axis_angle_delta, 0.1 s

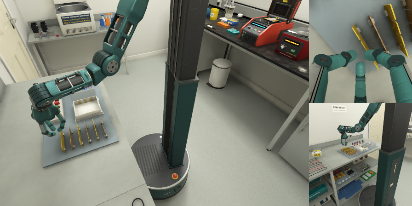R 534 176 92, 0 0 -100, -64 77 0, 15, tips 0 -16 152, 14 8 152, -14 8 152. Base. Camera 238 793 705, -19 -73 -65, -97 25 0

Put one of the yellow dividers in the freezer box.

position: -0.5 0.7 -0.6; gripper: 1.6; index: 0.0 0.0 0.0; middle: 0.0 0.0 0.0
base: 0.0 0.0 0.0
